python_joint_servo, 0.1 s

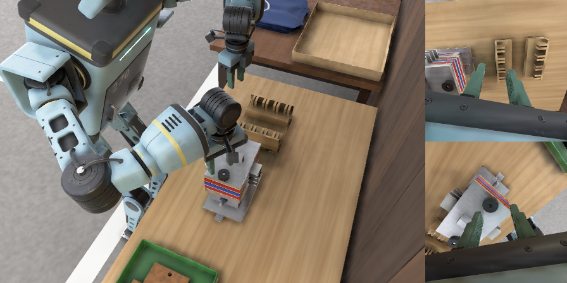R joints 112 41 -80 102 -89 100 96, 498 -201 240, 0 -1 -100, -59 -81 1, 46. L joints 125 30 -90 110 102 -92 63, 428 95 272, 1 0 -100, 31 95 0, 36. Torso joints 441. Base. Camera 714 -720 1005, -27 59 -77, 92 39 -2
right.servo_j([1.947, 0.719, -1.393, 1.773, -1.551, 1.741, 1.681])
right.gripper.move(0.046)
left.servo_j([2.184, 0.522, -1.570, 1.928, 1.781, -1.606, 1.093])
left.gripper.move(0.036)
torso.move(0.441)
base.move(0.000, 0.000, 0.000)

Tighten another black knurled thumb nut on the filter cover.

right.servo_j([1.984, 0.835, -1.364, 1.841, -1.496, 1.783, 1.643])
right.gripper.move(0.053)
left.servo_j([2.184, 0.521, -1.570, 1.928, 1.782, -1.606, 1.094])
